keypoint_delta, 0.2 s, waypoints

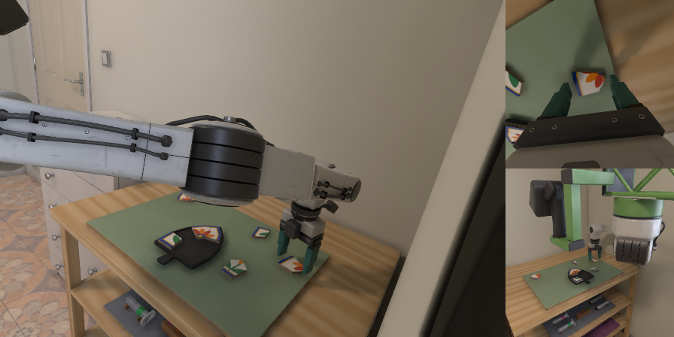R 163 431 596, 0 100 0, 67 0 -74, 72. Base. Camera 1270, 5 33 94, 99 -14 0

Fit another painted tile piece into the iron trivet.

R500507500513501486488501514 B500500500
